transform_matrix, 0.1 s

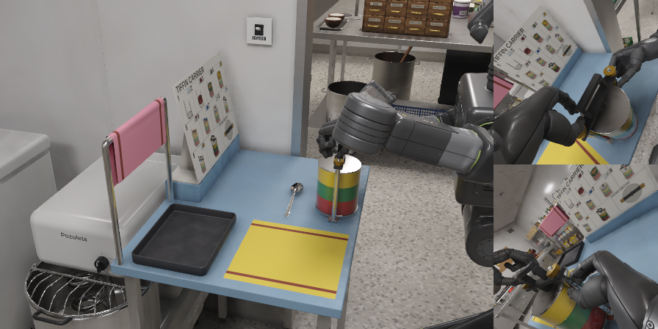R 375 -117 956, -1 99 -14, 100 1 0, 6, tips 15 35 124, 24 55 126, 5 57 126, -10 43 55, -22 42 51. L 377 16 1018, 1 -2 -100, -86 51 -2, 14, tips 23 -43 118, 18 -71 125, 6 -74 125, -10 -42 59, -22 -40 53. Base. Camera 234 1314 1642, 26 -85 -45, -96 -29 0
right matrix: 0.000 1.000 -0.005 0.375 0.139 0.005 0.990 -0.117 0.990 -0.001 -0.139 0.956; gripper: 0.006; thumb: 0.015 0.035 0.124; index: 0.024 0.055 0.126; middle: 0.005 0.057 0.126; ring: -0.010 0.043 0.055; little: -0.022 0.042 0.051
left matrix: -0.508 -0.861 0.008 0.377 -0.861 0.508 -0.020 0.016 0.013 -0.017 -1.000 1.018; gripper: 0.014; thumb: 0.023 -0.043 0.118; index: 0.018 -0.071 0.125; middle: 0.006 -0.074 0.125; ring: -0.010 -0.042 0.059; little: -0.022 -0.040 0.053
base: 0.000 0.000 0.000

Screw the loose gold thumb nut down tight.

right matrix: 0.002 1.000 -0.002 0.375 0.139 0.002 0.990 -0.121 0.990 -0.002 -0.139 0.955; gripper: 0.000; thumb: 0.019 0.062 0.112; index: 0.021 0.039 0.119; middle: 0.005 0.043 0.118; ring: -0.010 0.042 0.056; little: -0.022 0.042 0.050
left matrix: -0.507 -0.862 0.000 0.374 -0.862 0.507 -0.011 0.017 0.009 -0.006 -1.000 1.015; gripper: 0.058; thumb: 0.010 0.001 0.123; index: 0.021 -0.074 0.126; ring: -0.009 -0.039 0.063; little: -0.021 -0.039 0.056
